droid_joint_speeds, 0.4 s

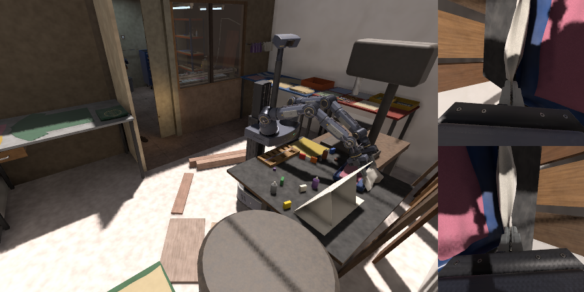R joints -16 73 -20 50 -13 24 -71, 784 -109 894, 62 1 -78, 78 1 62, 2. L joints -22 77 -26 46 -10 26 -66, 782 61 895, 62 0 -78, -78 -1 -62, 2. Torso joints 546. Base. Camera 989 -1538 1759, -64 58 -51, 67 74 0

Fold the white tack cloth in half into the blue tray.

[-0.11, -0.14, -0.08, 0.57, -0.03, -0.25, 0.11, 1.00, -0.14, -0.13, -0.04, 0.58, 0.01, -0.25, 0.08, 0.95, 0.001, 0.000, 0.000, 0.000]
